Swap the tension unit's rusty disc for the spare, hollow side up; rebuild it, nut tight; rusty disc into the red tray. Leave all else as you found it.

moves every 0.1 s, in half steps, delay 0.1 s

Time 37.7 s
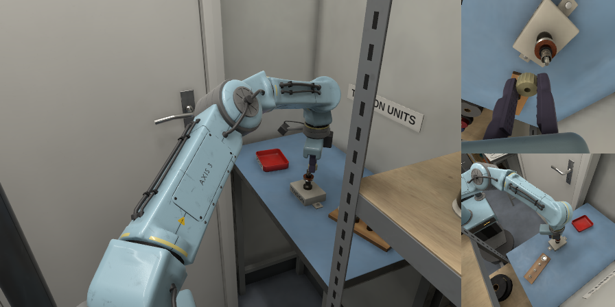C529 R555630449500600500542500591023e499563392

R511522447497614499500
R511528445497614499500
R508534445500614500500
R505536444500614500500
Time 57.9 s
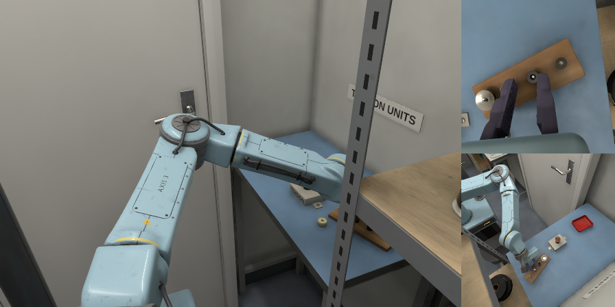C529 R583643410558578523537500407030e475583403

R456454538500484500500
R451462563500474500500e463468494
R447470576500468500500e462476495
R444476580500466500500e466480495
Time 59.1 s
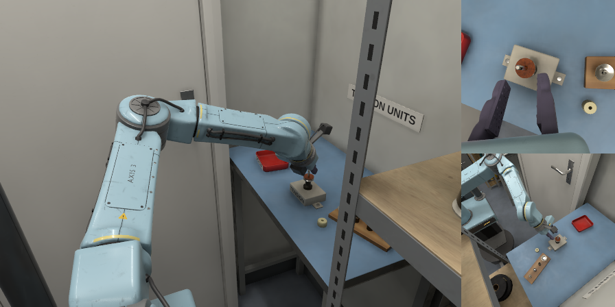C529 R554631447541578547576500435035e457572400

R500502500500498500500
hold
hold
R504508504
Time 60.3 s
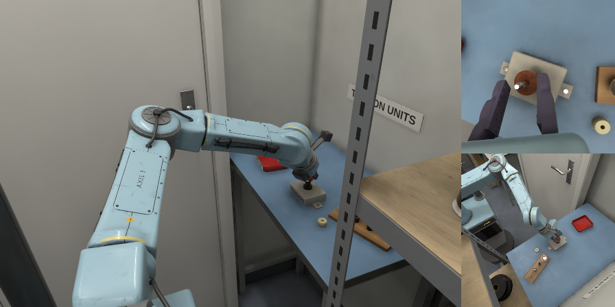C529 R556639452541578548576500435035e461578402

hold
R498498501
R498498501500500500465
hold
R500498500
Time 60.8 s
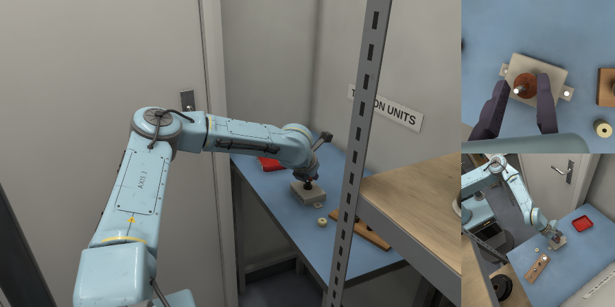C529 R557640452541578548576500435033e461579402

R500498500
hold
hold
hold
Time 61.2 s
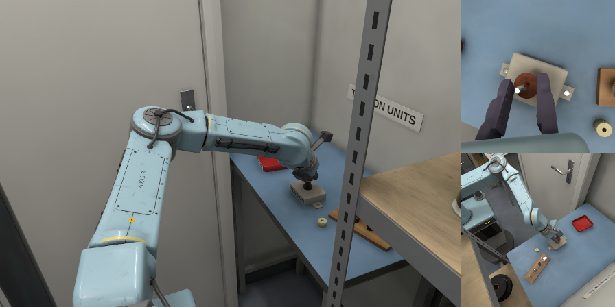C529 R556639452541578548576500435029e461578402

hold
R500498500
R500496500
R500494500
R500488500
R500482500e497496499
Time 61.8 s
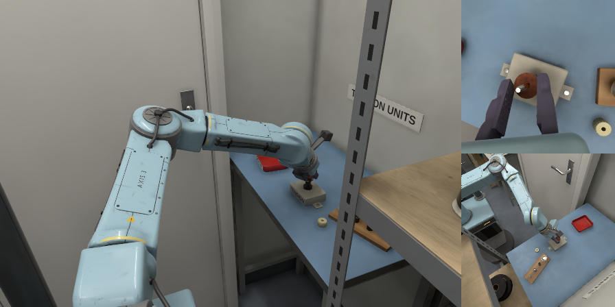C529 R556639452541578548576500435029e461578402

R500476500
R500474500
R500482500
R500494500
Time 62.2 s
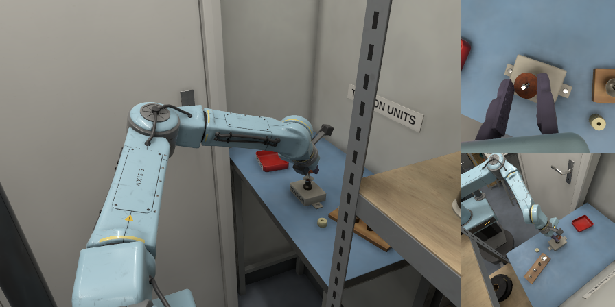C529 R556634452541578548576499435029e461575401

hold
hold
R500492500
R500482500
R500476500
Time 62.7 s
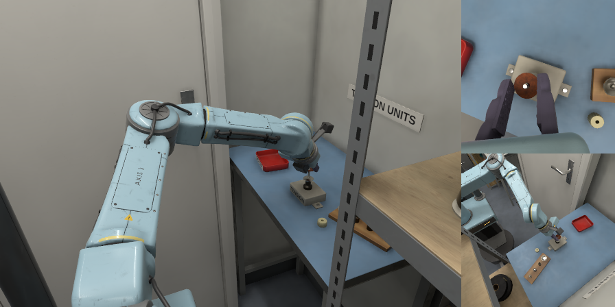C529 R556632452541578548576500435029e461574401

R499474503
R496474511
R492474520
R485486541502490499500
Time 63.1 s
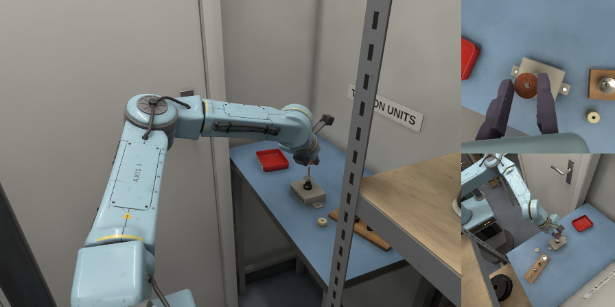C529 R556627453541578548576500435029e461571400

R478496563504480498500e511510504
R472504581504474498500e517522507
R466512593504470500500e526526507
R464524597504470500500e530532507
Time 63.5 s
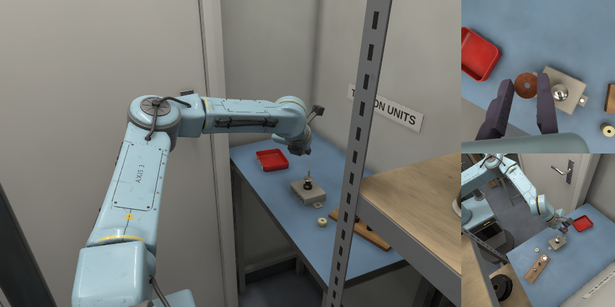C529 R552625466535577553583500445029e462573401

R466536593504474498500e534546510
R466544589504478498500e537556511
R469548585504478498500
R473552579504480498500
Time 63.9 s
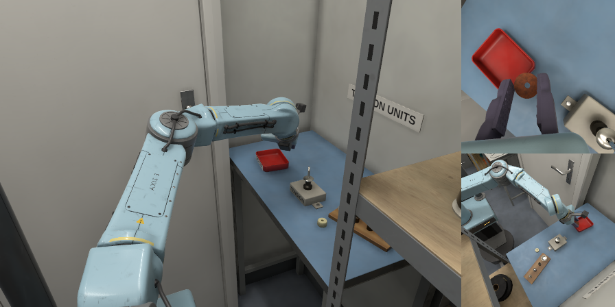C529 R544632486525575561593500462029e470583403

R475550571504484500500
R480540553503488501500
R488526533502492499500
R495512516502496499500
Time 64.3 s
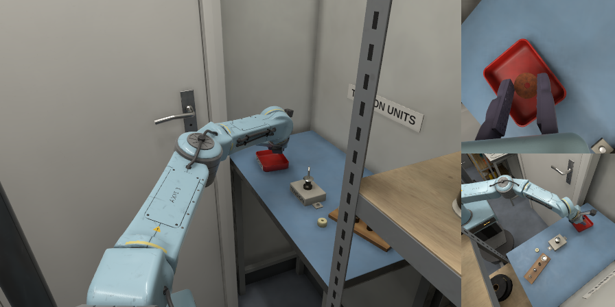C529 R538643501517574565597500474029e482595403

hold
hold
R496514504
R494528510
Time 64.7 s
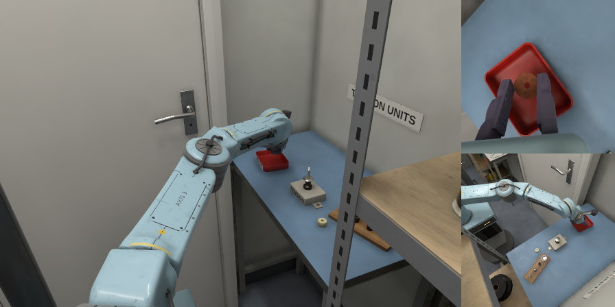C529 R538644503517574566597500476029e484597402

R496536506
R501536502
R500532500
R502522499
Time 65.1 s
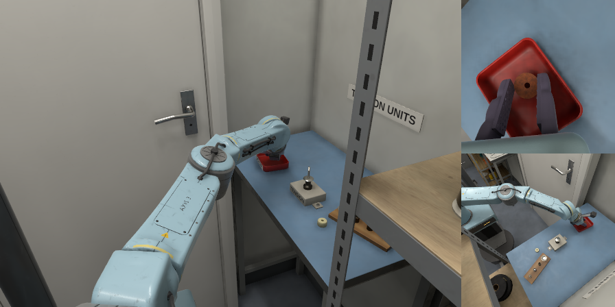C529 R537651505516574566597500476029e487602402

R498510501
hold
R500500500
hold
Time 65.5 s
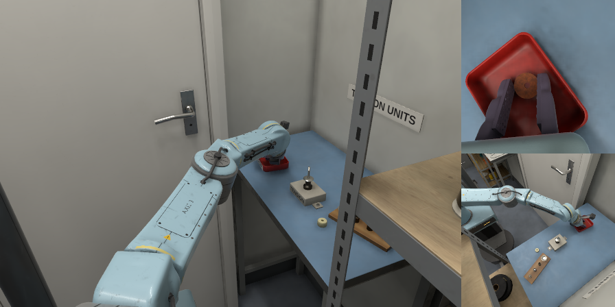C529 R537654505517574566597500476029e488604402

R500500500500500500510
R500500500500500500506
R502500499
hold
hold
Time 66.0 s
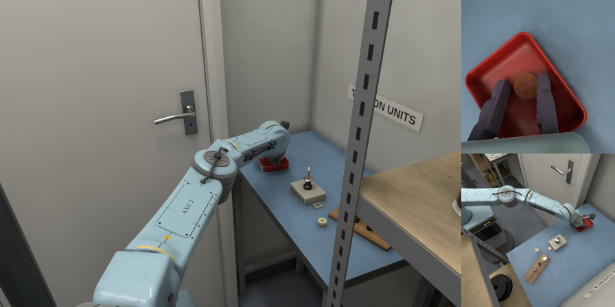C529 R537654505517574566597500476035e488604402

R501496497
R499492494
R496482488
R496472484e463470507
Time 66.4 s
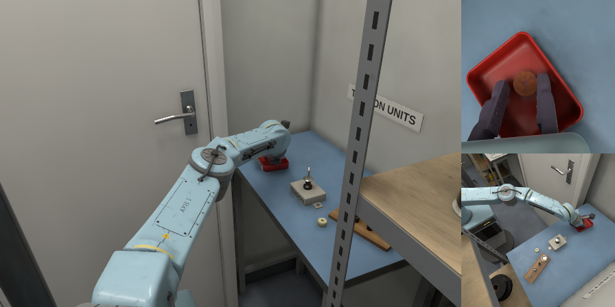C529 R537653504516574566597500476035e486603402

R499454476e456458506
R502444463500502500500e446444505
R511442450498512501500e445440501
R522444437498522501500e445440498
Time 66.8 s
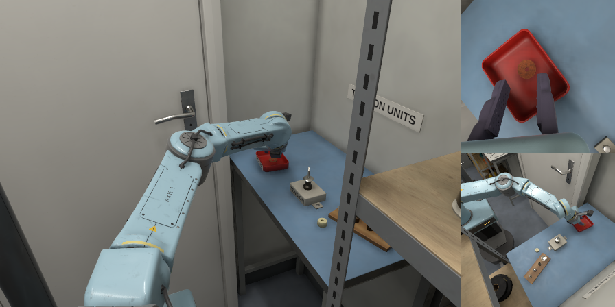C529 R537643497517573566597500474035e476593403

R531444428498528501500e451442496
R534444425498528501500e458446492
R536444421496530502500e464452491
R537450418496532502500e469460491
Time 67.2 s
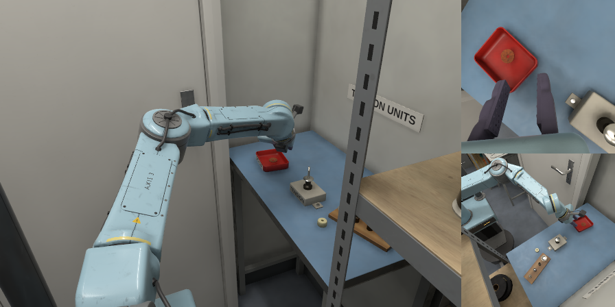C529 R544630481529574560590501456035e465580402

R542462414498536501500e471470492
R543474407498536501500e474478493
R544492404496536502500
R542506405496534502500
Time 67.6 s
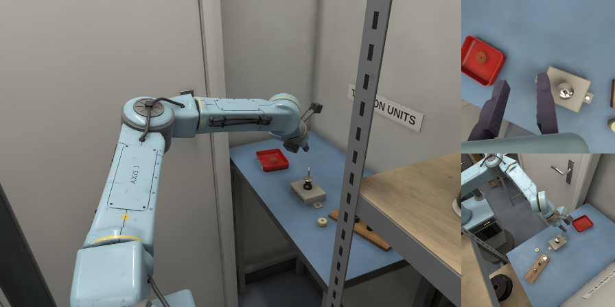C529 R552623462542575550576501435035e459573400

R542522405498534501500
R540532410498532501500e496520504
R538546411496530500500
R536550417497528499500
